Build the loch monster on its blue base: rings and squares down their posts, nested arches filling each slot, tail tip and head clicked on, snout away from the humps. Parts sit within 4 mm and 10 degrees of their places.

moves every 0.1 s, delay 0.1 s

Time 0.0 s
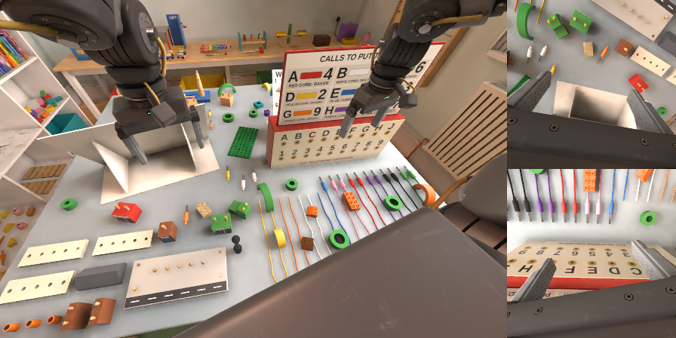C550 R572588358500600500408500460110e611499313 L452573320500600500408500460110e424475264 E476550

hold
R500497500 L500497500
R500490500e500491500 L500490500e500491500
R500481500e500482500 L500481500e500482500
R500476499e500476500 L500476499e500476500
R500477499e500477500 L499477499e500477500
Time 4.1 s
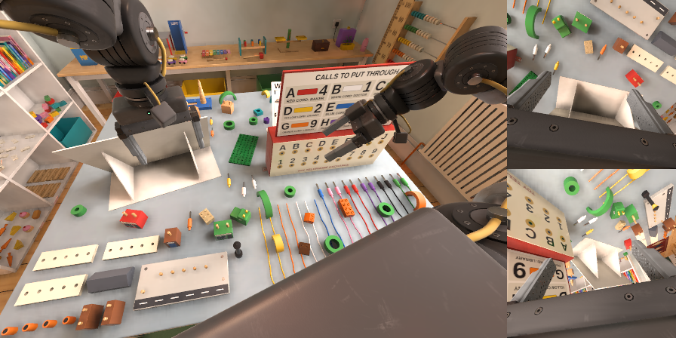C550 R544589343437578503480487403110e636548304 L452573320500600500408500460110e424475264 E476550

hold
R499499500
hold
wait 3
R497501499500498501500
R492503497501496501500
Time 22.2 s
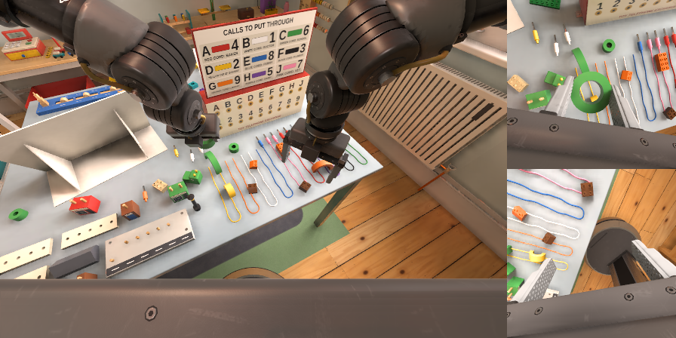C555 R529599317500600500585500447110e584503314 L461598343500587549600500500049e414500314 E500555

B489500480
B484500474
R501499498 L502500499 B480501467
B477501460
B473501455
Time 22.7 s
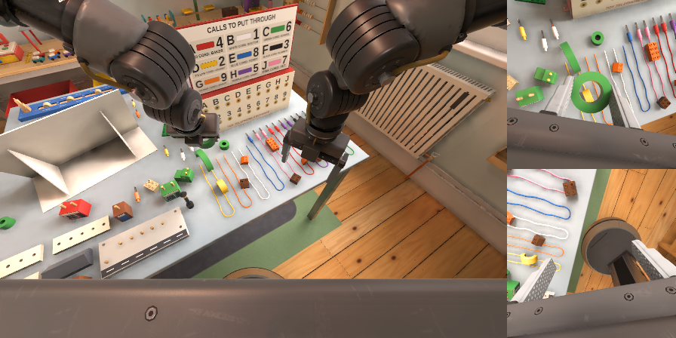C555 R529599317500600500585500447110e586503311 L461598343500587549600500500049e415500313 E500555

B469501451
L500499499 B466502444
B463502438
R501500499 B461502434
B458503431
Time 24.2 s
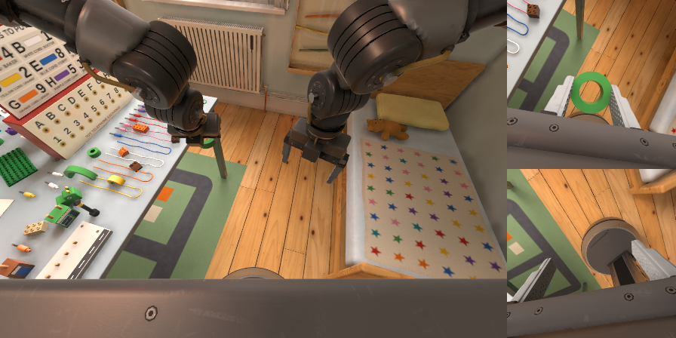C555 R529599317500600500585500447110e585503314 L461598343500587549600500500049e414500314 E500555

B449504417
B450505417
B452504421
B454504426
B456504429
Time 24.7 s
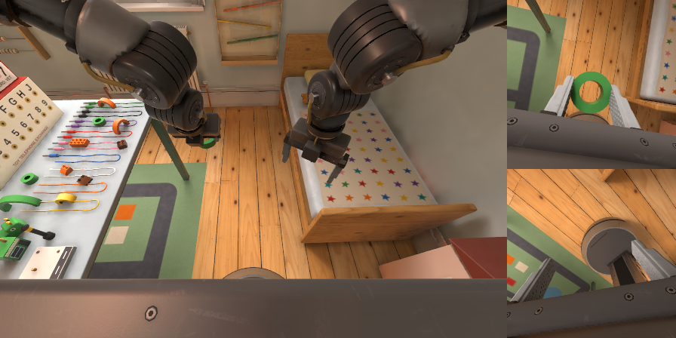C555 R529599317500600500585500447110e587503309 L461598343500587549600500500049e417500314 E500555

B457504430
B460503436
R500500500 B463503440
L499500500 B466503444
B469503450
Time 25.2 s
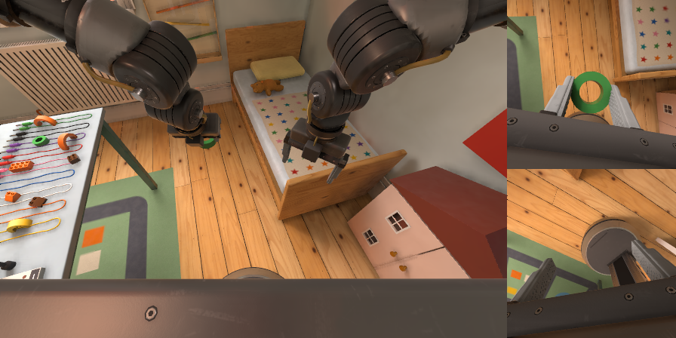C555 R529599317500600500585500447110e587503310 L461598344500587549600500500049e416500314 E500555

B473502458
L499500500 B476502464
B479502469
R499500500 B484501477
R499500501 B488501483
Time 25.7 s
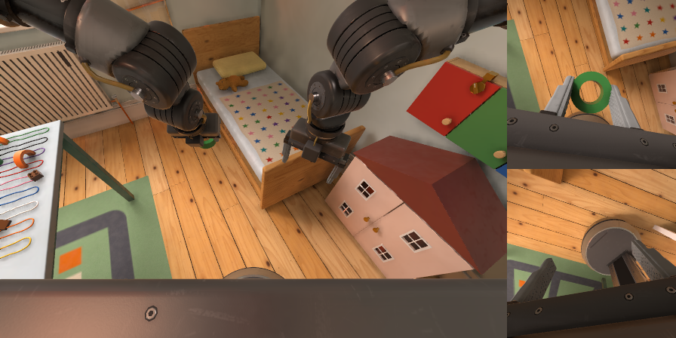C555 R529599317500600500585500447110e585503314 L461598343500587549600500500049e414500314 E500555

R498500502 L498501501 B492501488
B495501492
hold
hold
hold
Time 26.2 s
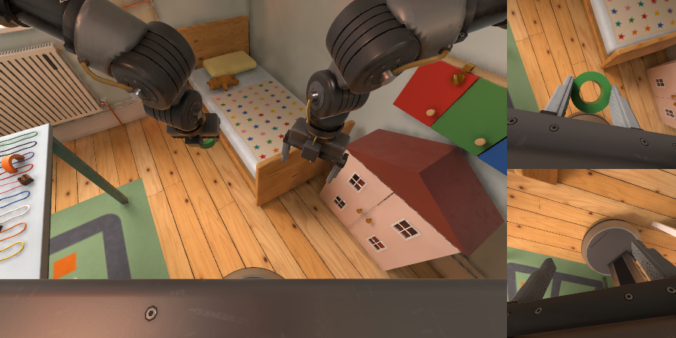C555 R529599317500600500585500447110e585503314 L461598343500587549600500500049e413500314 E500555

hold
R500500499
hold
hold
hold
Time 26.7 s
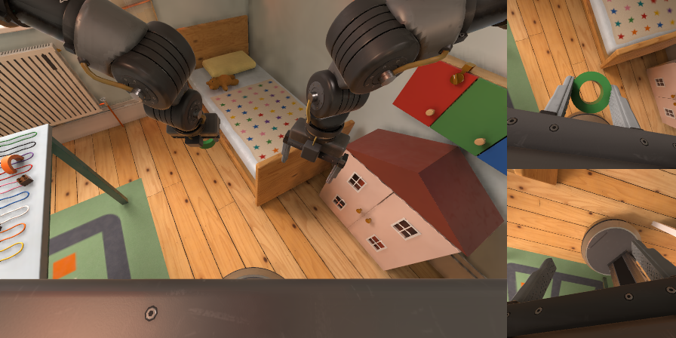C555 R529599317500600500585500447110e584503314 L461598343500587549600500500049e413500314 E500555

B500500500
B497500502
B492500506
B485500511
B479500518
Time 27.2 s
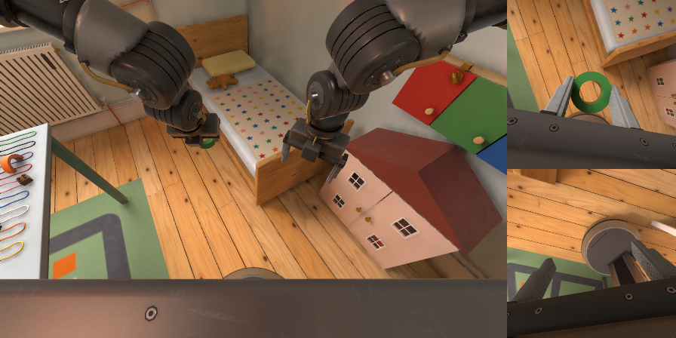C555 R529599316500600499585500447110e585503314 L461598343500587548600500500049e414500314 E500555

B474499524
L499499498 B469499530
B462498533
B457498536
R499499498 B452497538
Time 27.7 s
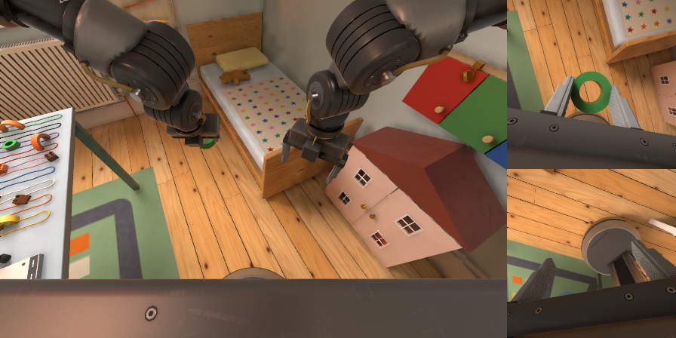C555 R529599316500600499585500447110e586503315 L461598343500587548600500500049e415500316 E500555

B448497540
L499499499 B443496541
B439496542
B436496542
B433495543
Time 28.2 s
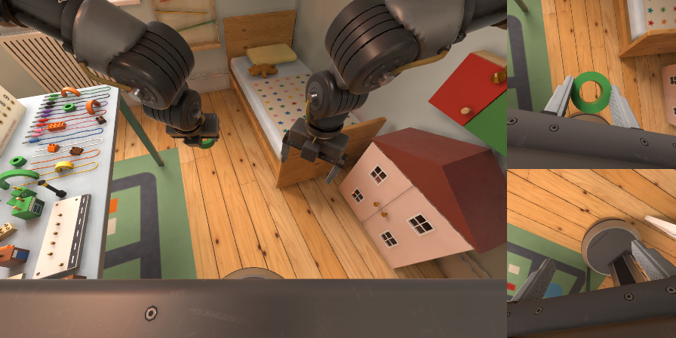C555 R528599317500600500585499447110e586503316 L461598343500587549600500500049e415500318 E500555

B430495545
B428495543
B427496542
B425496544
B424495546
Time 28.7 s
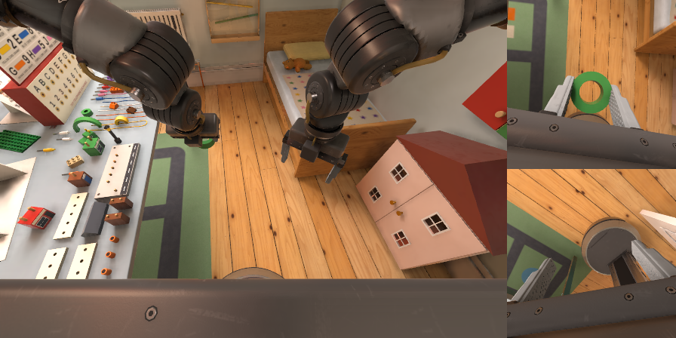C555 R528599317500600500585499447110e586503317 L461598343500587549600500500049e415500319 E500555

B424495546
B425496544
B426496543
B427496544
B428496544
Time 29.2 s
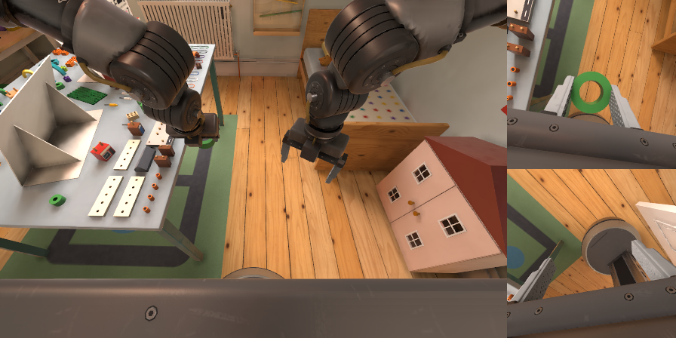C555 R528599317500600500585500447110e585503314 L461598343500587549600500500049e413500314 E500555

B431496541
B434497539
L501500500 B438497535
B440497534
B445498531
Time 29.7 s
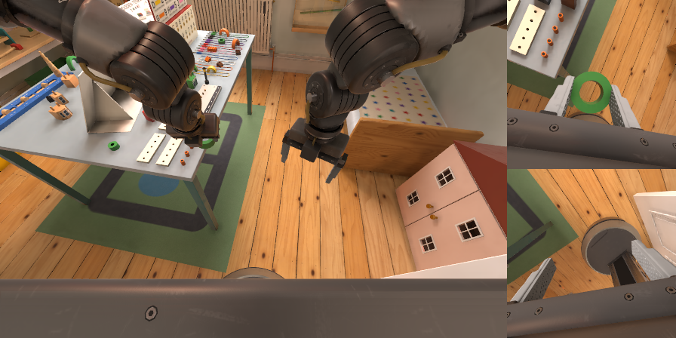C555 R528599317500600500585500447110e586503316 L461598343500587549600500500049e415500318 E500555

B449498527
B454499525
B458499522
B464499519
L501500501 B469499516
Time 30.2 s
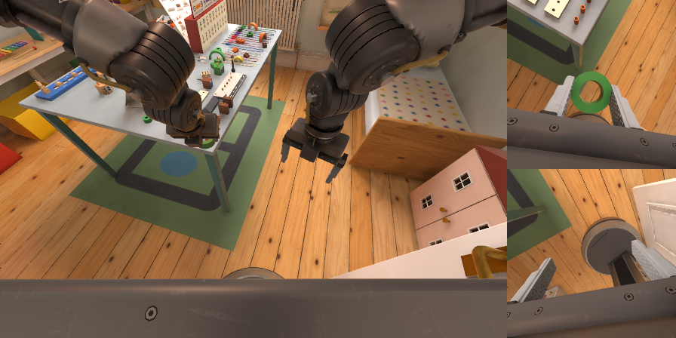C555 R528599317500600500585500447110e585503316 L461598343500587549600500500049e414500317 E500555

R501500501 L501500501 B475500511
B480500507
B487500505
R501501501 B493500504
B499500504
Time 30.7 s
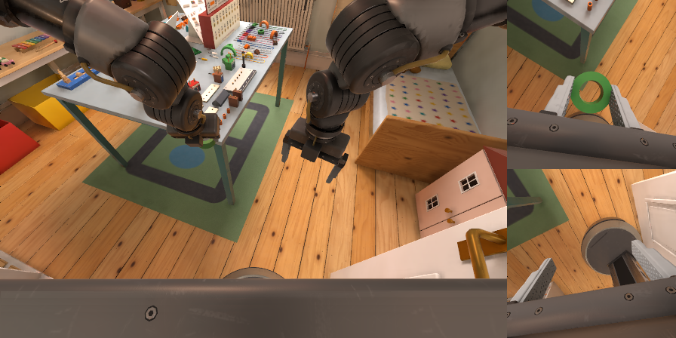C555 R529599317500600500585500447110e584503315 L461598343500587549600500500049e413500315 E500555

B504500509
B510500518
B516501528
L498501501 B521501537
R498500502 B526501544
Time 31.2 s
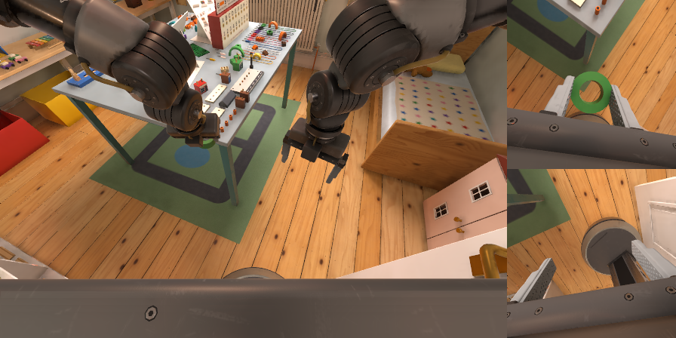C555 R528599317500600500585500447110e584503315 L461598343500587549600500500049e413500314 E500555

B531502550
B535502558
L499500500 B539503564
B543503569
R498500500 B547504573
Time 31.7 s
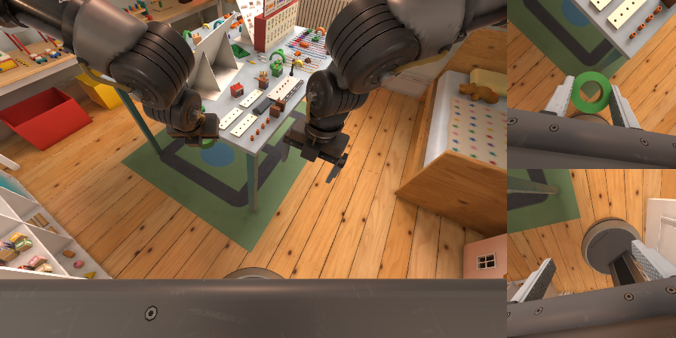C555 R528599317500600500585500447110e584503314 L461598343500587549600500500049e413500314 E500555

B550504578
B551504579
R499500500 B553505582
B554505585
B554505582
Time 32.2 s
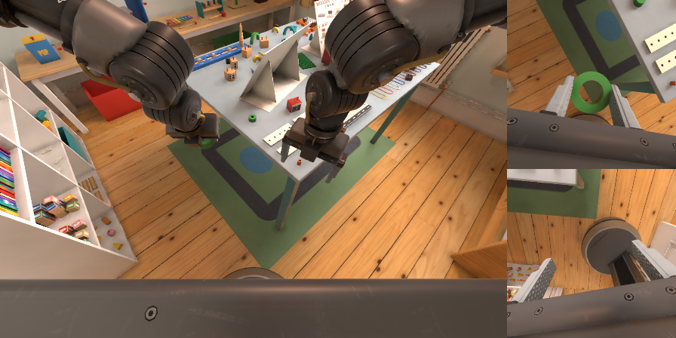C555 R528599317500600500585500447110e584503314 L461598343500587549600500500049e413500314 E500555

B555505582
B554505581
B553505580
B551505576
B548504572
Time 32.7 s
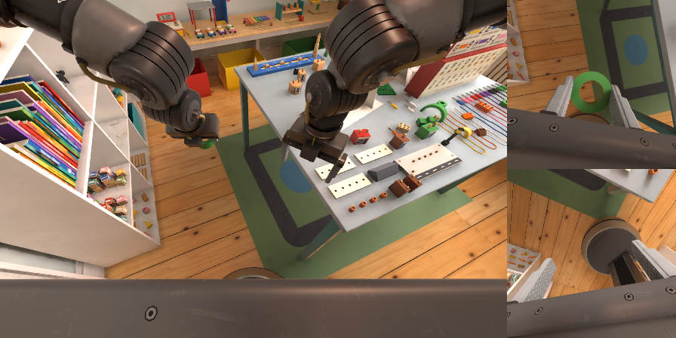C555 R528599317500600500585500447110e587503309 L461598343500587549600500500049e416500313 E500555

B546504569
B542504563
B539503558
B535503551
B530502544
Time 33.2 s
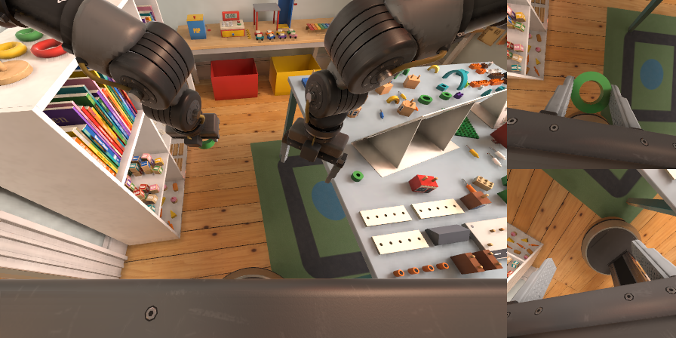C555 R528599317500600500585500447110e586503311 L461598343500587549600500500049e415500313 E500555

R501499498 B526502537
L501499499 B520502529
B515501522
B509501513
R502500499 L502499499
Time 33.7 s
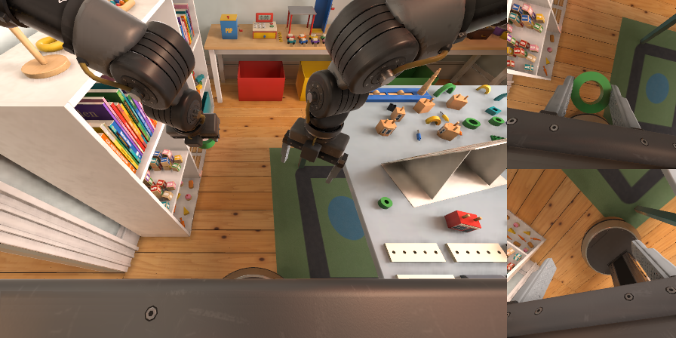C555 R528599316500600500585499447110e585503313 L461598343500587549600500500049e414500313 E500555

hold
hold
hold
hold
hold
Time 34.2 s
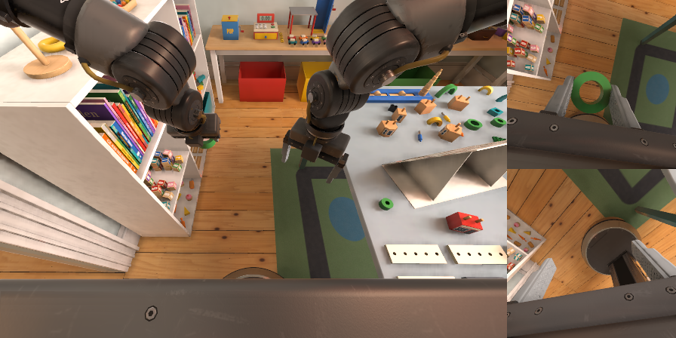C555 R529599317500600500585500447110e585504314 L461598343500587549600500500049e414500314 E500555

hold
hold
B500500500
B502500500
B506500500
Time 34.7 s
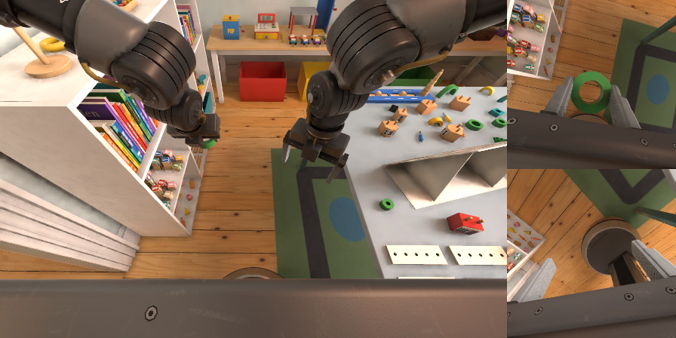C555 R529599317500600500585500447110e585504314 L461598343500587549600500500049e413500314 E500555

B510500499
B514500497
B519500496
B524500495
B528500494
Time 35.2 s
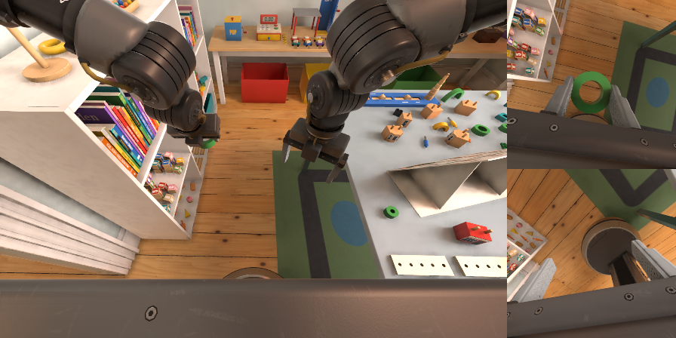C555 R529599317500600500585500447110e585504313 L461598343500587549600500500049e414500313 E500555

B532499493
B535499492
B540499494
B544499495
B547499495
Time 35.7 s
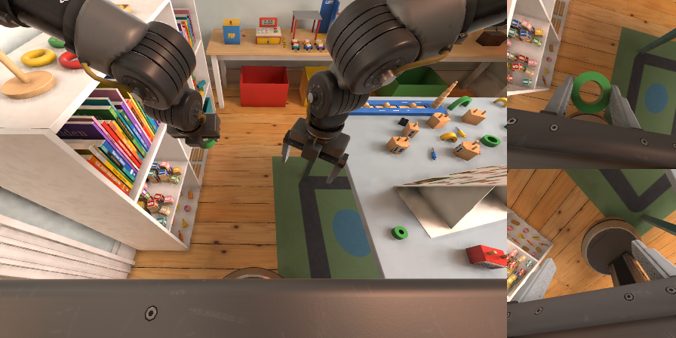C555 R529599317500600500585500447110e584504315 L461598344500587549600500500049e413500314 E500555

B551499496
B554499497
B557499497
B559499498
B563499499
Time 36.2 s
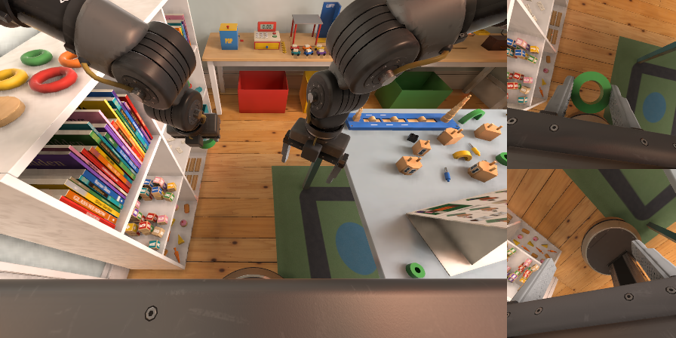C555 R529599317500600500585500447110e584504311 L461598343500587549600500500049e413500311 E500555

B565499500
B568499500
B570499501
B571499501
B573499501
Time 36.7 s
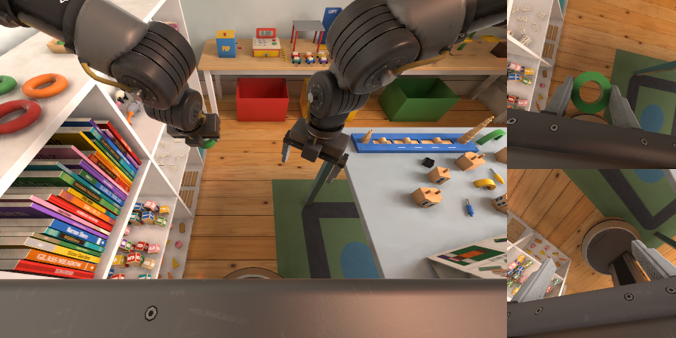C555 R529599317500600500585500447110e585503310 L461598343500587549600500500049e414500310 E500555

B574499501
B576499501
B577499501
B577500502
B578500502
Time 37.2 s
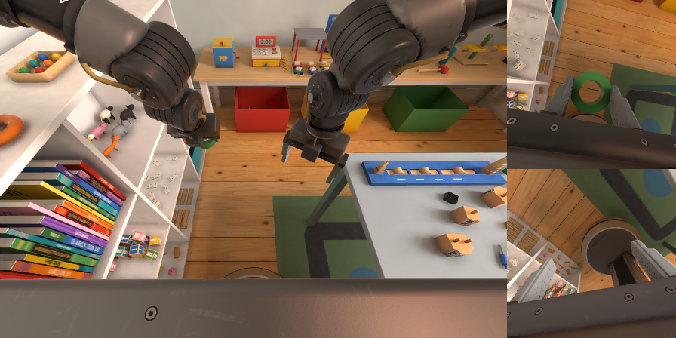C555 R529599317500600500585500447110e585503310 L461598343500587549600500500049e414500310 E500555

B578500500
B577500499
B576500500
B576500499
B575500499
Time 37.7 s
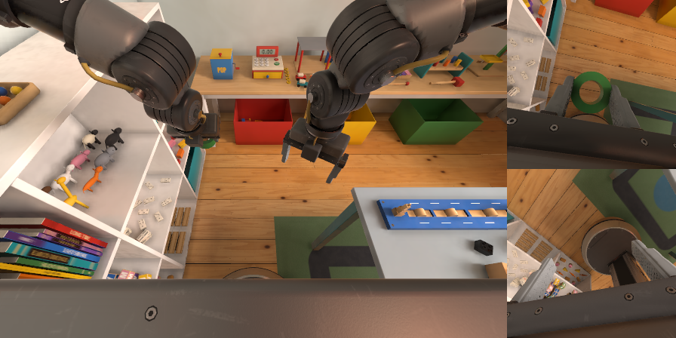C555 R529599317500600500585500447110e584504310 L461598343500587549600500500049e413500310 E500555

B574500499
B572500499
B571500499
B568500500
B566500500
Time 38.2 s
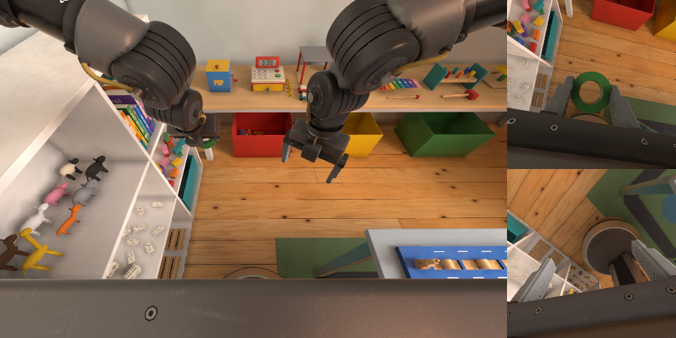C555 R529599317500600500585500447110e585503310 L461598343500587549600500500049e413500310 E500555

B563500499
B562500499
B558500500
B555500500
B552500499
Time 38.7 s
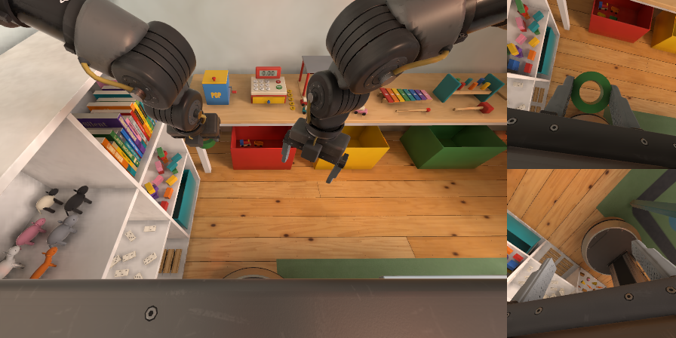C555 R529599317500600500585500447110e585503311 L461598343500587549600500500049e413500311 E500555

B548500499
B545500499
B542500500
B538500500
B534500500
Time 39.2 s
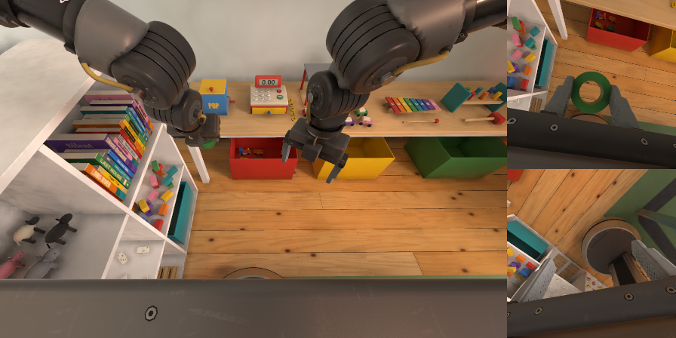C555 R529599317500600500585500447110e585503312 L461598343500587549600500500049e413500312 E500555

B529500500
B525500500
B521500499
B517500499
B512500500
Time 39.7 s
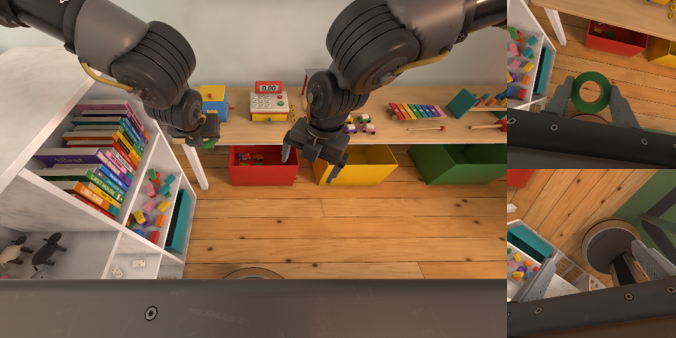C555 R529599317500600500585500447110e585503313 L461598343500587549600500500049e414500313 E500555

B508500500
hold
hold
hold
hold
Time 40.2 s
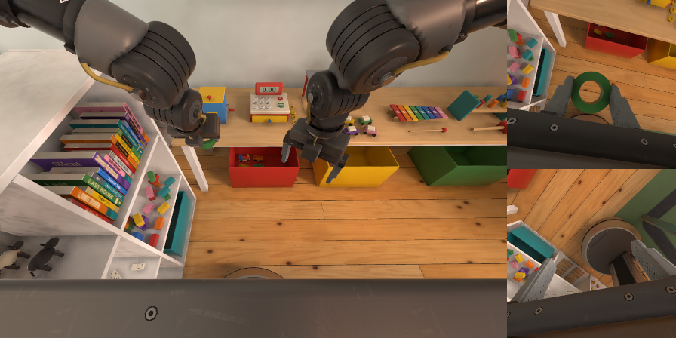C555 R529599317500600500585500447110e585504314 L461598343500587549600500500049e414500314 E500555

hold
hold
B501500498
B504500494
B508500488
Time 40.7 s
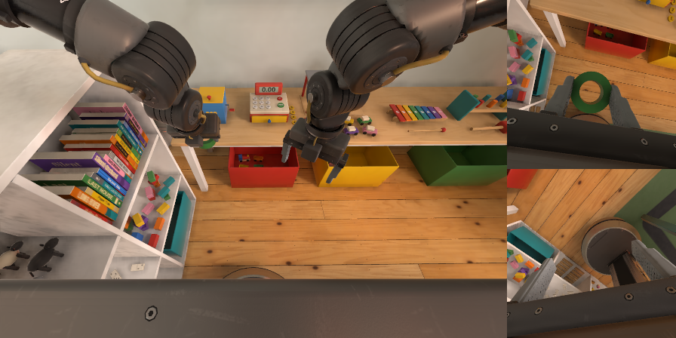C555 R529599317500600500585500447110e585504314 L461598343500587549600500500049e414500314 E500555

B512500483
B515500478
B518500473
L501500500 B521499467
R501500500 B524499462
